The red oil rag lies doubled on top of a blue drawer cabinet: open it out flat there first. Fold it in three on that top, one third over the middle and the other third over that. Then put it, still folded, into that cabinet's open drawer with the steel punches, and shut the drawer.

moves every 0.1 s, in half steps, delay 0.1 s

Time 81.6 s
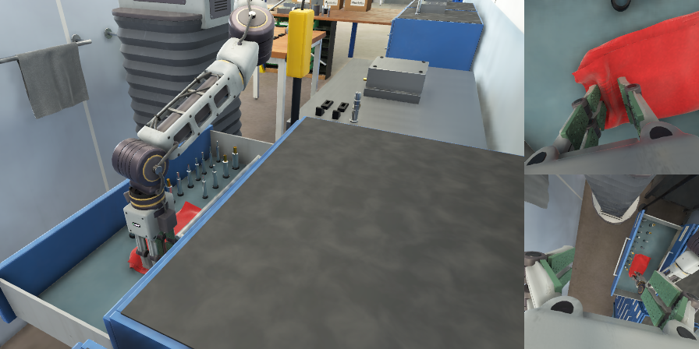C531 R403484482500600501590501457112e326452541 L447634392500600500543499590033e495536472

L495496494
L495496494499500501510
L495496494
L496492496
L496472498
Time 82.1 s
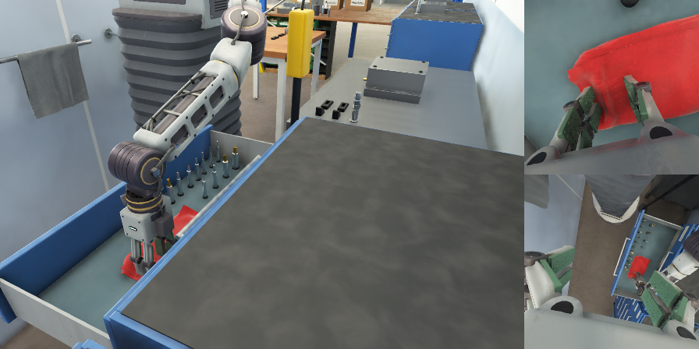C531 R403484482500600501590501457112e326452541 L446634390500600500543500590050e491536472

L500454503
L501464504
hold
L498496504
hold
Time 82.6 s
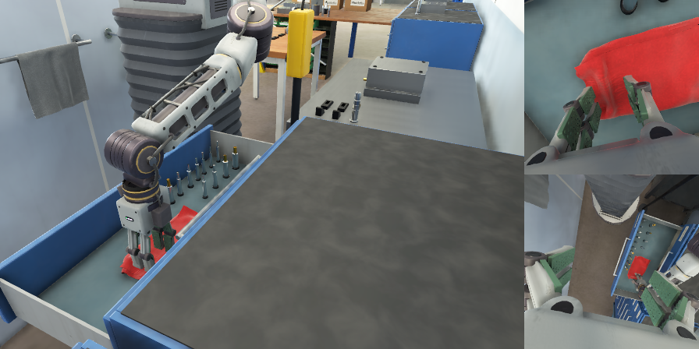C531 R403484483500600501590501457112e326452541 L446628390500600500543500590050e494534471

hold
hold
L500478506499514499493
L500460506499528499480
L501440504500540500500
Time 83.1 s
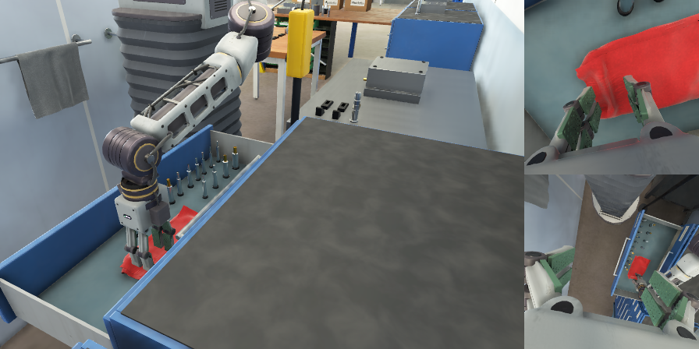C531 R403484482500600501590501457112e326452541 L445626390500600499549500587047e495533471

L500432508501550499479
L496432522501556499500e530470492
L493442541502558496493
L494454562503556495500
L490466579503552495497
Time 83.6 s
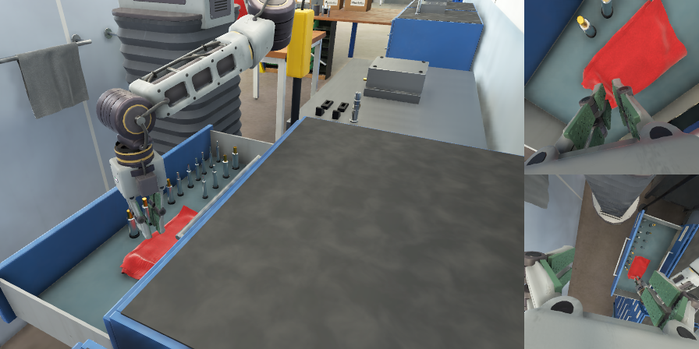C531 R403484482500600501590501457112e326452541 L445610395502600499584499554015e506527470

L489476593502552493500
L487480600502554493497
L487480603503556492500
L486478601503556492500
L486478601503556492500e520486504
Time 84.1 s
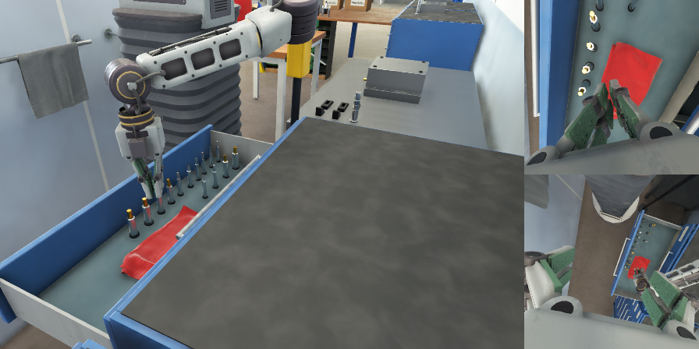C531 R403484483500600501590501457112e326452541 L442604420508600498599492507007e519524474

L486480601503554492493
L476480599502550493500
L462484596502544493500
L443488583503530495500
L425492569502518496500
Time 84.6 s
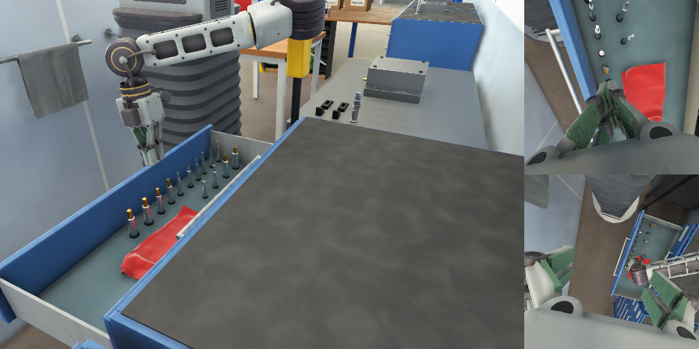C531 R403484483500600501590501457112e326452541 L435600445512599494592486463000e524521475

L415496557e429518478
L409498552500502500500
L415512543
L427532538
L453556526
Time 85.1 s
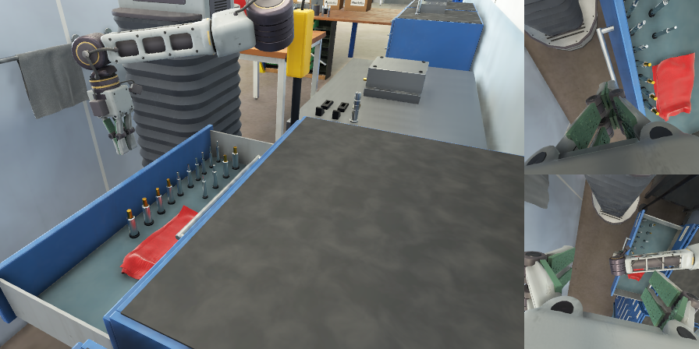C531 R403484482500600501590501457112e326452541 L413602458513599494589485458000e506527471

L479572513
L500578503e482526510
L507576499e490522509
L514558495
L523536493
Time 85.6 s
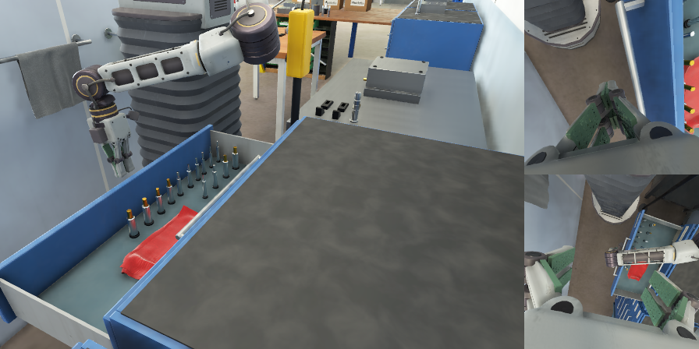C531 R403484483500600501590501457112e326452541 L409621460513599494589486458000e498535472

L528512489
L528502489
L528498489497502497500
L529498487497500494500
L539498484496500490500
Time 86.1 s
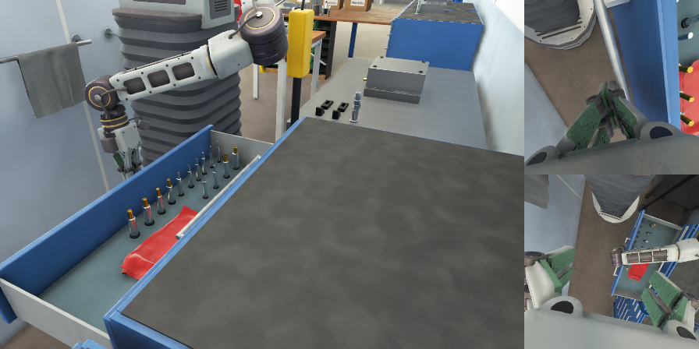C531 R403484483500600501590501457112e326452541 L416625457514599493589484457000e503536474

L548498479494500487500
L557498473492500485500
L564498470492500485500e516486497
L570500467492500483500e516484497
L573500467491500481500e517486498
